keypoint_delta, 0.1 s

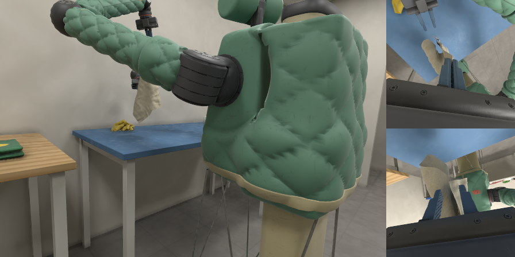R -298 -13 1339, 40 57 -72, 87 0 48, 34. L -248 -293 1262, 19 96 18, 98 -19 -3, 2. Base. Camera 1040, 1 14 99, 100 -4 0

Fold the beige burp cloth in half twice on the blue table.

R502503492504504503503504505 L500500500496501500505499500 B500500500
